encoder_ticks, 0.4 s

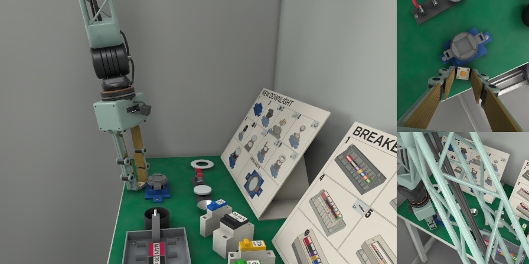R joints 26 47 116 -33 15 -49, 646 -348 31, 0 -16 -99, -83 56 -9, 41. Torso joints 164. Base. Camera -162 -405 399, 95 -14 -27, -15 -99 1
2339,2581,3373,1671,2220,1487,41,164,0,0,2048

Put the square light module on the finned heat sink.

2339,2581,3372,1673,2221,1485,27,164,0,0,2048
